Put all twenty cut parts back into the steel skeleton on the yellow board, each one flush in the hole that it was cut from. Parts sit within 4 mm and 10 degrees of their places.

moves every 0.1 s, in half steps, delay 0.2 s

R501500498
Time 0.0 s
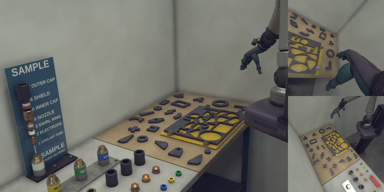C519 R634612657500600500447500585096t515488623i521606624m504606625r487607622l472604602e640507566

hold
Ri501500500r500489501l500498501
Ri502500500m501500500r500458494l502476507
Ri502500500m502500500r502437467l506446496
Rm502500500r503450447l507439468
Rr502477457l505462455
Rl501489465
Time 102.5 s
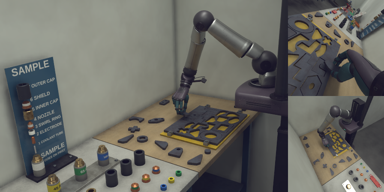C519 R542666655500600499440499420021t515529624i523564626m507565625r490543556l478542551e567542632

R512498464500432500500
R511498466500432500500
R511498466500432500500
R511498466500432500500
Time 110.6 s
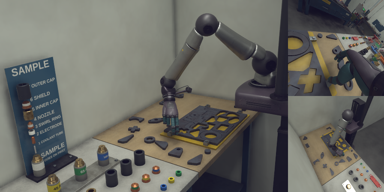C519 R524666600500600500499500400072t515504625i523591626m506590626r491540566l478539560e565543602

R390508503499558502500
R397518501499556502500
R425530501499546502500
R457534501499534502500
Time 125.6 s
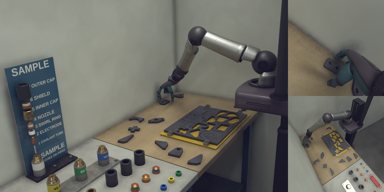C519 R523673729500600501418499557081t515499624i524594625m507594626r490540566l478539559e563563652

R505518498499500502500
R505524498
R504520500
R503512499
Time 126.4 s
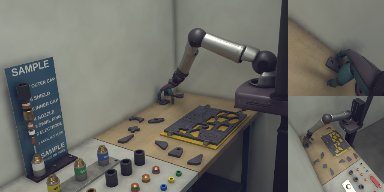C519 R523677729499600501418499557081t515499624i524594625m507594626r490540566l478539559e563565653

R503500499t500512500i500487500m500488500
R502500501i500488500m500488500
R502500501500502500500t500511500i500501500m500488500
Rt500510500m500488500
R502498501t500510500m500501500
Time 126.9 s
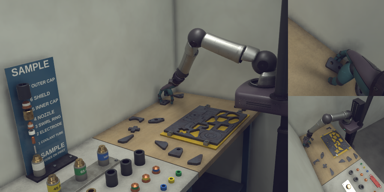C519 R523677729499600501418499557061t515509625i524584625m507585626r490540566l478539559e563565653

Rt500509500
Rt500509500m500506499
Rt501504499i499495500m500490498
Rt501515496i499488500m499483497r500500497l501501498
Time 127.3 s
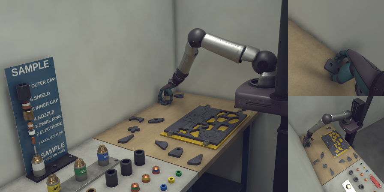C519 R523677729499600501418499558050t515520625i524589625m507581626r490540566l478539559e563565653

Rt503525491i499482499m499479495
R503494499t502529490i499485499m499482495r500500497l501501497
R503478499t502531488i499486498m500478494r500500497
R506460496500498500500m500477494l500500498e501478485
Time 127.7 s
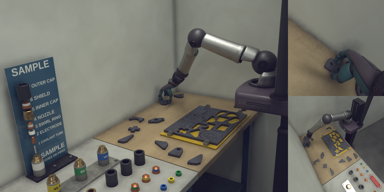C519 R523677729499600501418499558039t516525624i523581625m506576625r490540564l479539558e563565653

R513442482500486500500t501531488m500477493r500500497l500500498
R525436462499472502500l500500498
R537450443499456502500r499500497l500501498
R546472430500444500500
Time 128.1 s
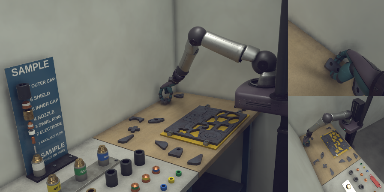C519 R524672728499600501417499556036t517526624i523578625m506576626r491540561l479540555e563562651

R550490420500436500500r500501498l500501498
R550496419500434500500
R551498417500434500500
R551498417498432499500r499501499l500501499
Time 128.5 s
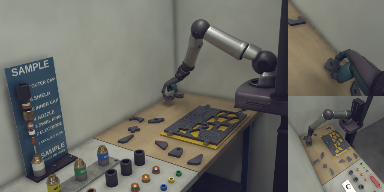C519 R530666717499600501404499530036t516526624i523577625m506576626r490540558l478541553e567553650

R553498417498432499500
R553498417498432499500
R553498417498434499500t500531488r500502499
R551498417498432499500
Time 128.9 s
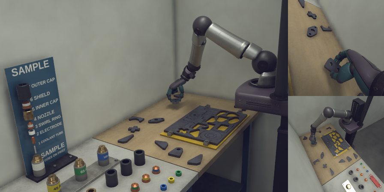C519 R537666705499600501400499496036t516526624i523577625m507576626r490541557l478542552e569550651

R551498417498432499500e495496485
R551498417498432499500
R553500417500432500500
R553498417500434500500
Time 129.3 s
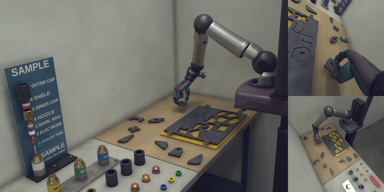C519 R547666690499600500412499453036t516526624i523577625m507576626r490543556l478542551e570548649

R553498417500434500500
R551498417499432497500
R551498417499432497500
R551498417501432498500
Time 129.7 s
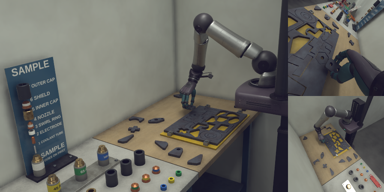C519 R555666676499600500436500423036t515526624i523577625m507576626r490543556l478542551e569546645

R553498417500434500500
R552498419500434500500
R552498419500434500500
R552498419500432500500
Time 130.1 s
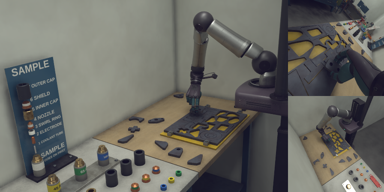C519 R563666661500600501471500404036t515526624i523577625m507576626r490543556l478542551e568543638

R553498417500434500500
R552498419501434498500
R552498419501434498500m499477491
R552498419499434497500
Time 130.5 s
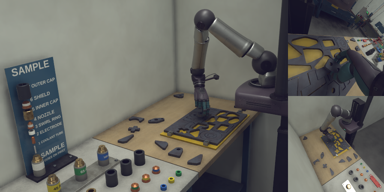C519 R572666648499600501510501400036t515525624i523577625m507576626r490543556l478542551e568540628

R552498419498434499500
R552498419500434500500
R552500419500436500500
R551504423500440500500
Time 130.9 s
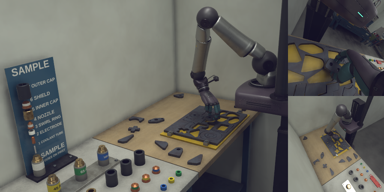C519 R580666634500600501547501412036t515525624i523577625m506575626r490543556l478542551e569537616

R540514440500452500500
R526522461500464500500
R513518482500478500500
R507510494
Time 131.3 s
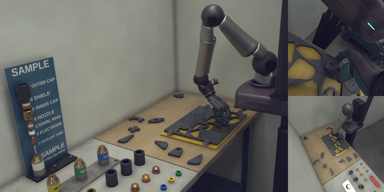C519 R588667621499600501575501434036t515525624i523577625m506575626r490543556l478542551e572534604

hold
hold
hold
R499504502497494501500
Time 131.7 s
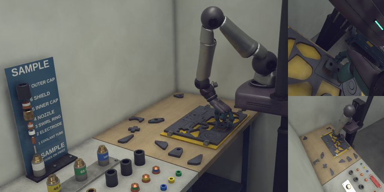C519 R589670618499600501581501442036t515525624i523577625m506575626r490543556l478542551e571536601

R496508505497486501500
R495512507497486501500
R497510503
hold
R502502501
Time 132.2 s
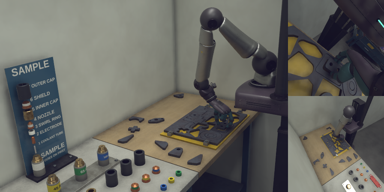C519 R589671619499600500584501445036t515525624i523577625m506575626r490543556l478542551e570537601

hold
hold
Rt500524492i500491498m500482494
R502498501t500508498i500497499m500494498
Rt500499500i500501500m500501500
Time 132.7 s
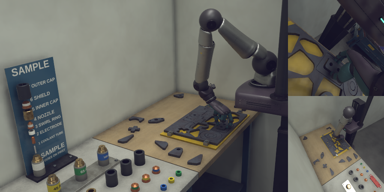C519 R588672619499600499585500447036t515525624i523577625m506575626r490543556l478542551e569538601

R502496501t500498500i499504500m500503500
R497480501t500496500i500506500m500505500
R486466503500502500500t500481500i500516500m500516500r500498504l500498503
R450464507500514500500t500479500i501514500r500499503l500499503
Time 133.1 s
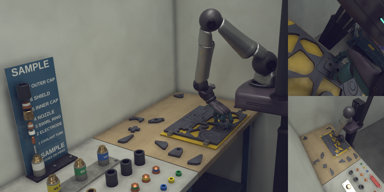C519 R588672619499600499585501447039t515523624i523578625m506576625r490543556l478542551e569538601

R415472510500528500500t500484500i500507500r500498507l500499504
R385484514500546500500r500499504
R371492517500560500500t500498500i500499500r500500504l501498504
R367498518498568499500r500500502
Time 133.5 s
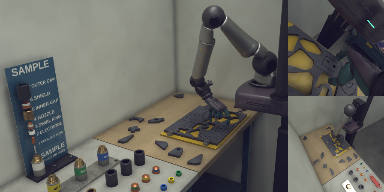C519 R581667620499600500581501442074t515503624i523593625m506592626r490542560l478541554e572535601

R367500518498570499500r500500502l501499503
R367500518500570500500r500500502
R365498517499570502500r500500502
R365498517499572502500r500499501
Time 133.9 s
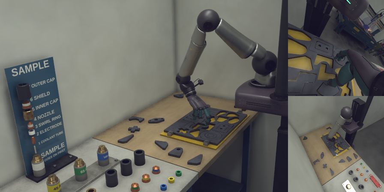C519 R559666623500600500555500416076t515501624i523592625m506592625r490541564l479539558e567540607

R365498517499572502500
R365500517499572502500
R365500517499572502500
R365500517499572502500
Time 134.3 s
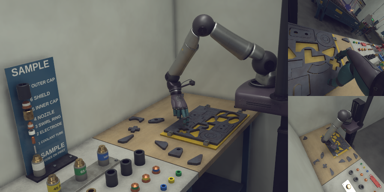C519 R536666626500600500516500401076t515501624i523592625m506592625r490540566l479539559e563545612

R367498518499572502500
R365498517499572502500
R365498517499572502500
R365500517499572502500
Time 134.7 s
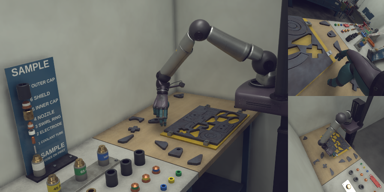C519 R512666629500600499475500403076t515501624i523592625m506592625r490540566l479539559e559551615

R368502516499570502500
R375508514501568503500
R388518513501566503500
R421530511501554503500
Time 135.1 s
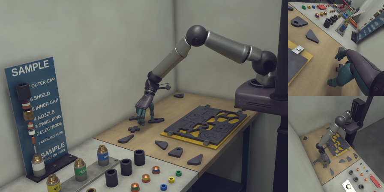C519 R489666631500600499438499422076t515501624i523592625m506592625r490540566l479539559e556557615

R457536507501542503500
R483528504501524503500
hold
hold
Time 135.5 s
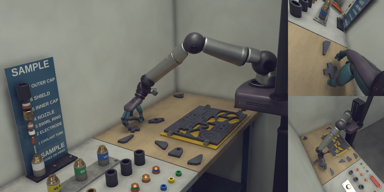C519 R473670633500600499416499446076t515501624i523592625m506592625r490540566l479539559e553565613

hold
hold
R503518499500502500500t500513500i500488500m500488500
R504536500
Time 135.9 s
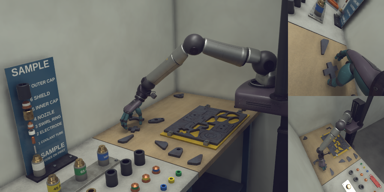C519 R473672634499600499413499450076t515501624i523592625m506592625r490540566l479539559e553566613

R504534500t500512500i500488500m500488500
R504516500t500511500i500488500m500488500
R502498501t500510500i500488500m500488500
Rt500509500i500495500m500494500
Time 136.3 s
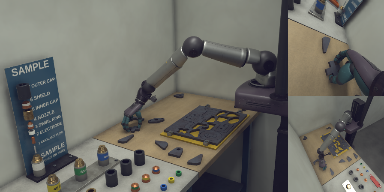C519 R473677633499600499413499451052t515513624i523580625m506580626r490540566l479539559e552569613

Rt500503499i500498499m500497498
Rt501518496i499492498m499492497r500500498l500500498
Rt503530491i499485496m499486494r500500497
R504494500t503533489i499484496m499484494r500500497l501500497
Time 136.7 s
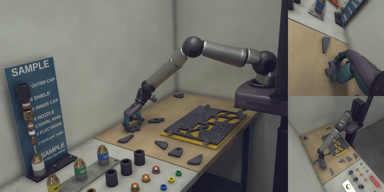C519 R473677633499600499413499451039t515519625i523573625m507573625r490540566l479539559e552569613

R504478500t503534489i499481496m499482494r500500497
R510458497500502500500i499481495r500500497l501501498
R533440491500510500500r500500497l500500498
R565434482500520500500t503532489i499484495m499484494r500500497l500500498
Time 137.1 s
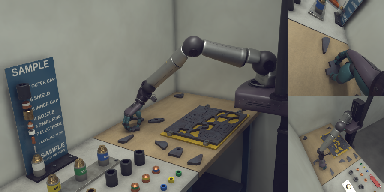C519 R473676633499600499413499451035t515521624i523571625m507571625r490540562l479539556e552568613

R596450472500534500500t503529491i499486496m499486495l500500498
R615472467501542498500t503527492i499487497m499487496r500501497l500501498
R628492463501548498500t502526493i499488497l500501498e553420445
R632498463501550496500t502525493m499488496e552434436
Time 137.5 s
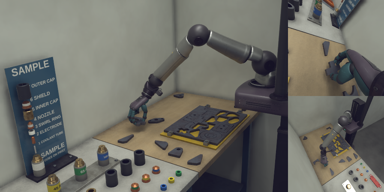C519 R483666630498600499407498463035t515521624i523570625m507571625r490540559l479540553e558555608

R634500463501550496500t502524494i500488497r500501499l500501499e553448422
R633498465501550496500t502523494i500489497e554464409
R633500465500550496500r499501499l500501499e557476395
R631498466499552497500r499501499e561486391
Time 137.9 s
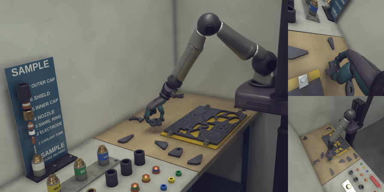C519 R505666624499600500400499491035t515521624i523570625m507571625r490541557l478541552e567542598

R626498467501550498500
R614500471501546498500t502525493i500488497r500501500
R588506478501538498500
R556514487500528500500
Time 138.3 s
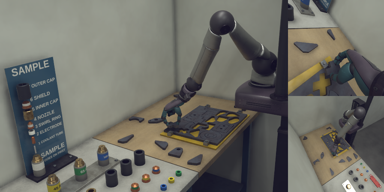C519 R527666618501600500402501521035t515521624i523570625m507571625r490542556l478542551e577539579

R530514494500518500500
hold
hold
hold
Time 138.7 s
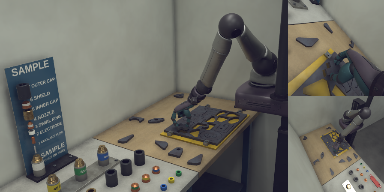C519 R536668615501600500407501536035t515521624i523570625m508571625r490543556l478542551e583541568

hold
R500506500499500497500
R500516500
R499520502
R502518501
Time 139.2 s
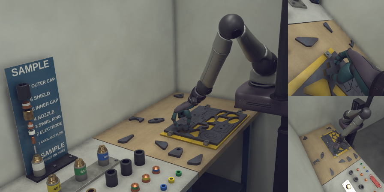C519 R536669615501600500407501537035t515521624i523570625m508571625r490543556l478542551e583542567

R502510501
hold
hold
hold
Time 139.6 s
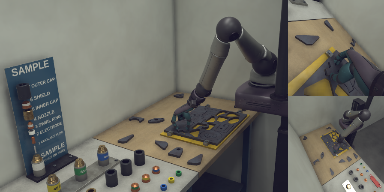C519 R536672615502600499407502537035t515521624i523570625m507571625r490543556l478542551e581545567

Rt501513497i500494499m499493498
Rt500501500i500500501m500499500
Rt500498500i500502500m500502500
R501496503t500497500i500505500m500505500
R502482507t500492500i500512500m500511500r500499502l500499501
R503466520t500481500i500525500m499523500r500499504l501497503
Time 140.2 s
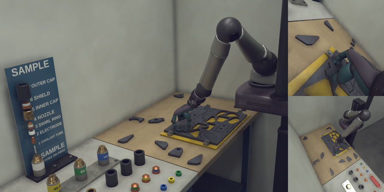C519 R536672615502600499407502537038t515518624i523570626m508572625r490543556l478542551e581545567

R505462553500502500500t500479500i500524500m499523500l500499504
R510470592500506500500r500499506l500499503e475474565
R512484626500512500500i500505500l500501504
R514492649499514502500m500501500r500499505l501499504
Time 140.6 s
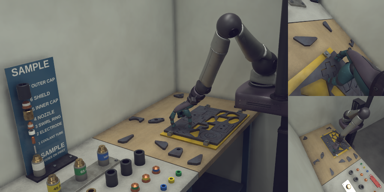C519 R536668618502600499407502537077t515501625i523594626m507593626r490541559l478540554e581540571

R514496659499518502500r500500502l501499504
R516498665500518500500r500500502e444510618
R516498665500520500500
R516498665502520501500
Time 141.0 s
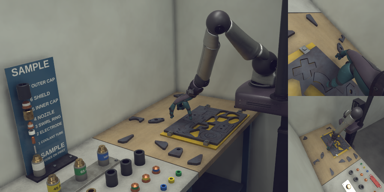C519 R538666641502600499410502544090t515494624i523599626m507599625r490540565l479539558e573539588

R517500663501522503500
R517500663501524503500e481518617
R517498663502524501500e488520615
R516498665502526501500e496520612
